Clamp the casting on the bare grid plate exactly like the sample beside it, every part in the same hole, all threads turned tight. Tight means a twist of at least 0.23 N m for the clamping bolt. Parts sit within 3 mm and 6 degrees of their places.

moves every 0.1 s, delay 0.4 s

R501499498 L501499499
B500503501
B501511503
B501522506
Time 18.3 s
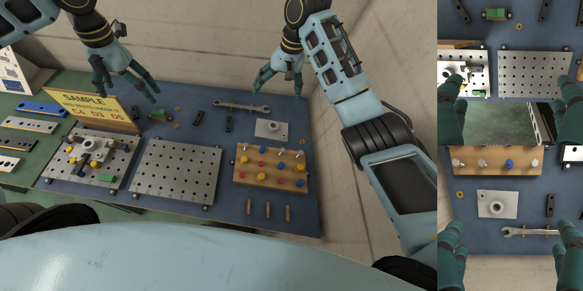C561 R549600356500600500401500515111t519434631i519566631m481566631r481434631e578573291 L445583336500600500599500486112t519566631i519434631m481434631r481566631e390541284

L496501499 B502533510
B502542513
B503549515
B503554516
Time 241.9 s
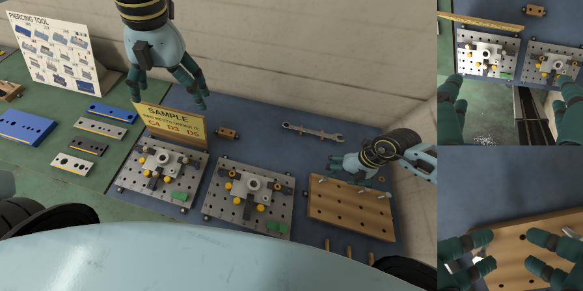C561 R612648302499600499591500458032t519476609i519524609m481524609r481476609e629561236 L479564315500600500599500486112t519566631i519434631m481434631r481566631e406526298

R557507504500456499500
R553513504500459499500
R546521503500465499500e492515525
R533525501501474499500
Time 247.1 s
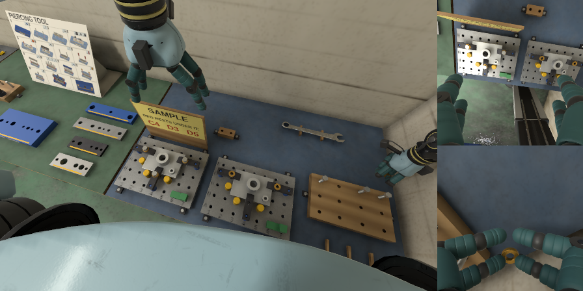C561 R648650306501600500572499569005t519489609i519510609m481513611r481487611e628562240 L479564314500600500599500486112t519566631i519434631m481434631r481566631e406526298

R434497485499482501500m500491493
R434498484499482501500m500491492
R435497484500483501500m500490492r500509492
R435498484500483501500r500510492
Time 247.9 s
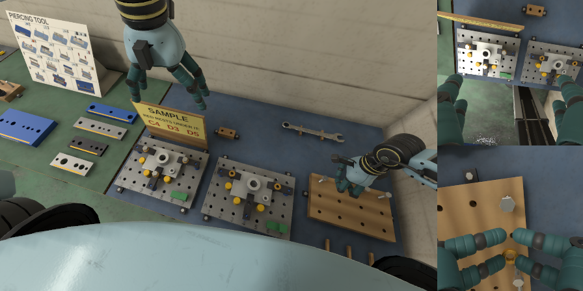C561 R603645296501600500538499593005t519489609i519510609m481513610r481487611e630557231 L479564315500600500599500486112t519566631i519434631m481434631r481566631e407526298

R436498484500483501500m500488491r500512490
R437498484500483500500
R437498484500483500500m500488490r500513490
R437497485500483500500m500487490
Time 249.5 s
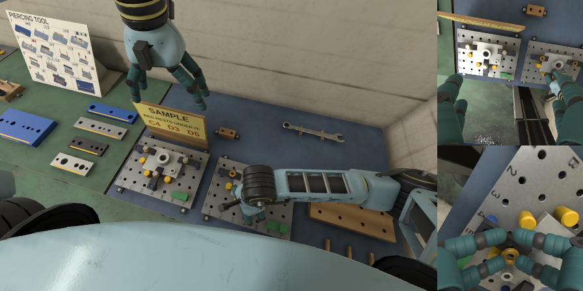C561 R524646277501600500463500593005t519489609i519510609m481513610r481487610e601588270 L479564315500600500599500486112t519566631i519434631m481434631r481566631e407526298

hold
Rm500483485r500518484
R502500499m500482485
hold
Rm500482484r500519483
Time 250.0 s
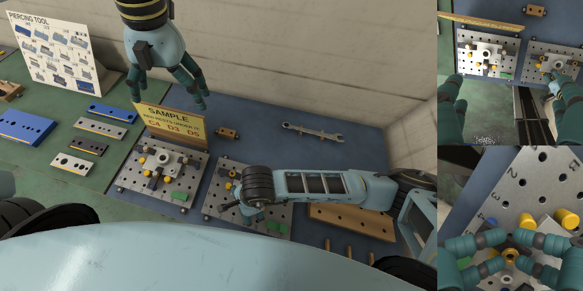C561 R524646277500600500462500593005t519489609i519510609m481513610r481487610e600589270 L479564315500600500599500486112t519566631i519434631m481434631r481566631e407526298

hold
R500500499m500481483
Rr500520482
R500501499
R500503499r500520481
R500505499m500480482
R500506499r500521481
R500506499r500521480
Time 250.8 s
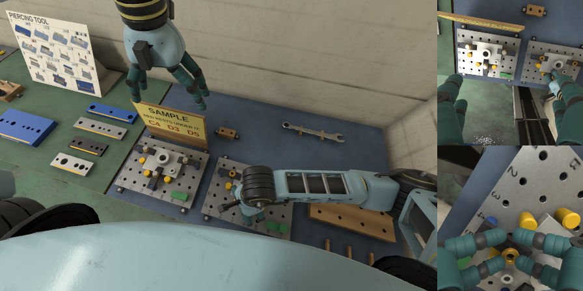C561 R524647277500600500462500593005t519489609i519510609m481513610r481487610e600589270 L479564315500600500599500486112t519566631i519434631m481434631r481566631e407526298

Rm500479481
Rr500521479
Rm500479480r500522479
hold
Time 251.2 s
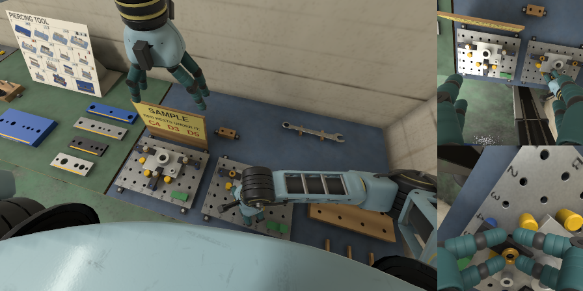C561 R524648277500600500463500593005t519489609i519510609m481513610r481487610e600589269 L479564315500600500599500486112t519566631i519434631m481434631r481566631e407526298

Rm500478479r500522478
Rt500494500i500507500m500483481r500517480
Rt500487500i500514500m500491484r500510483
Rm500492484r500508483
Ri500509500m500494486r500506486
Rm500495489r500504490
Rm500496493r500503494
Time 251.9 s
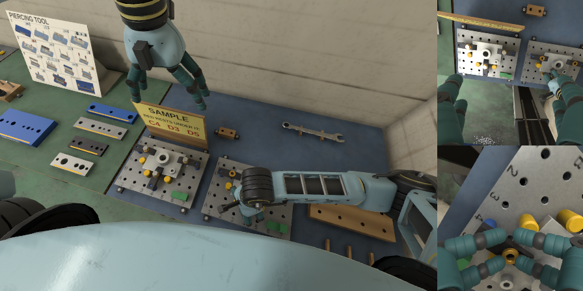C561 R524649277500600500463500593007t519488609i519511609m481513610r481487610e600589269 L479564315500600500599500486112t519566631i519434631m481434631r481566631e407526298

Rm500498495r500502495
Rm500499497r500500497
R500498499m500501498r500499498
R500491499m500506503r500494503
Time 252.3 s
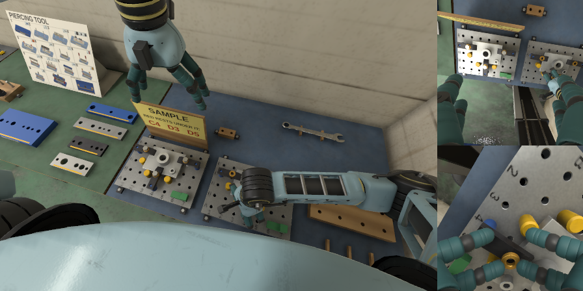C561 R524649277500600500462500593031t519476609i519524609m481514603r481486603e600589269 L479564315500600500599500486112t519566631i519434631m481434631r481566631e407526298

R500482499m500508505r500492505
R501478500m500508506r500492506
R501479500
R500487499
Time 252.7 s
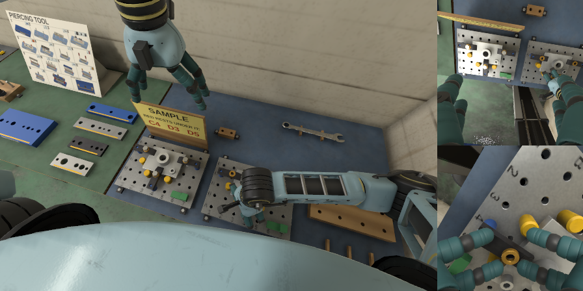C561 R524649277500600500463500593032t519476609i519524609m481515603r481485603e600589269 L479564315500600500599500486112t519566631i519434631m481434631r481566631e407526298

R500493499
R500498499
hold
hold
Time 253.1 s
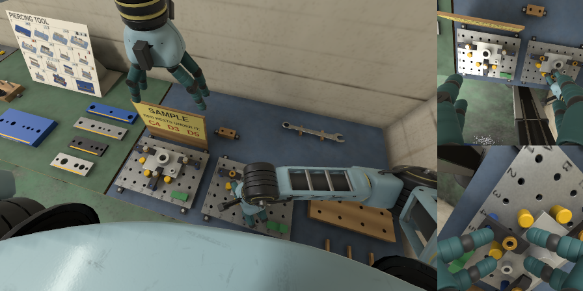C561 R524642277500600500462500593032t519476609i519524609m481523609r481477609e600587271 L479564315500600500599500486112t519566631i519434631m481434631r481566631e407526298

Rt500498503i500502503m500502503r500498503
Rt500489512i500511512m500511512r500489512
Rt500476520i500526521m500526521r500474521
Rt500464518i500534519m500534519r500466519
Rt500470510i500531511m500531511r500469511
Ri500517504m500518504r500482504
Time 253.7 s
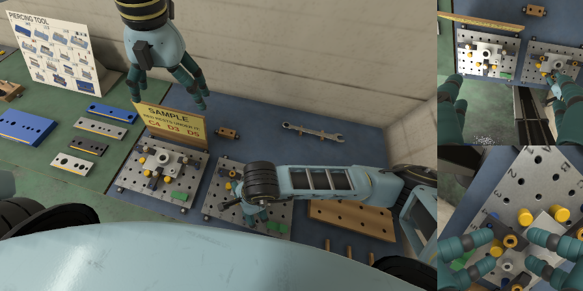C561 R524641277500600500462500593034t519475611i519525610m481525611r481475611e600587271 L479564315500600500599500486112t519566631i519434631m481434631r481566631e407526298

Rt500493500i500510500m500511500r500489500
hold
hold
R508494501500503500500t500512500i500488500m500489500r500512500
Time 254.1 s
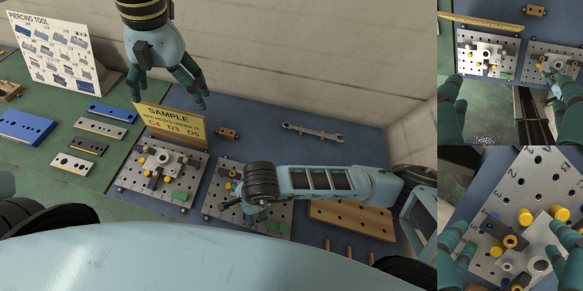C561 R524641277500600500462500593105t519438631i519559631m481559631r481441631e600587271 L479564315500600500599500486112t519566631i519434631m481434631r481566631e407526298

R517490503500507500500r500512500
R532489507500514500500t500511500m500489500r500511500
R544492510500519500500t500511499i500490499m500490499r500510499
R553496512500523500500t500511500i500489500m500490500r500511500
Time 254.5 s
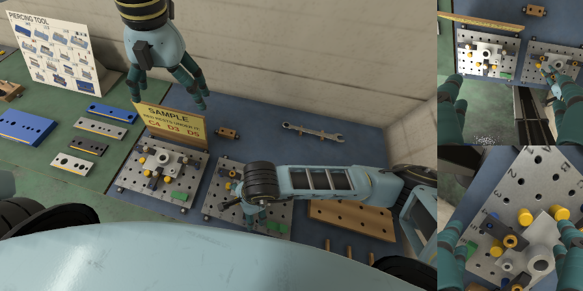C561 R524641277500600500463500593111t519434631i519566631m481566631r481434631e600587271 L479564315500600500599500486112t519566631i519434631m481434631r481566631e407526298

R557498513500525499500t500512500i500489500m500489500r500511500
R558499513500527499500t500512500i500488500m500489500r500511500
R557500514500527499500t500512500i500489500m500489500r500511500
R557500514500527500500t500512500i500488500m500489500r500511500
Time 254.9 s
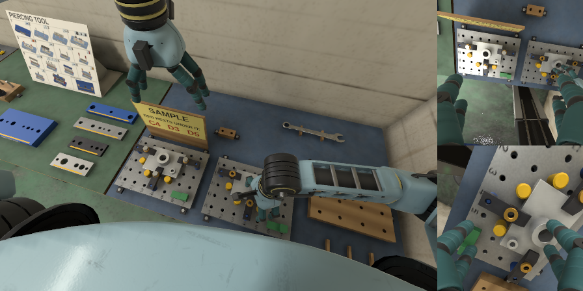C561 R536637280500600500480500598084t519450631i519551631m481552631r481449631e609582266 L479564315500600500599500486112t519566631i519434631m481434631r481566631e407526298

R557500514500526500500t500512500i500488500m500489500r500511500
R557499514500526499500t500512500i500488500m500488500r500512500
R557500514500526499500t500505500i500489500m500488500r500512500
R556500514500526499500t500504500i500494500m500494500r500506500
